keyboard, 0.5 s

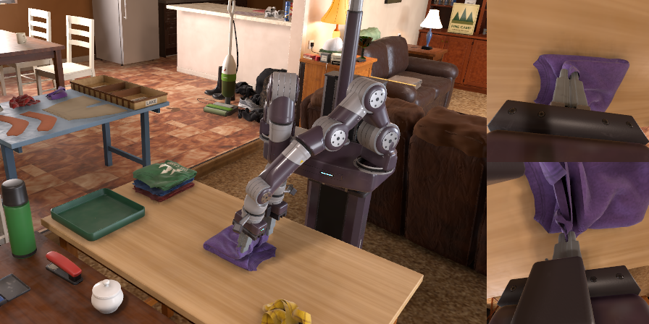R 123 844 1348, -5 100 5, -77 -7 64, 4. L 38 844 1242, -17 98 13, -75 -21 63, 4. Base. Camera 1711, 2 40 91, 100 -5 0

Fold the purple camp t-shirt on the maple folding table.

R> d3 f15 s3 j1 L> d4 f15 s3 x4
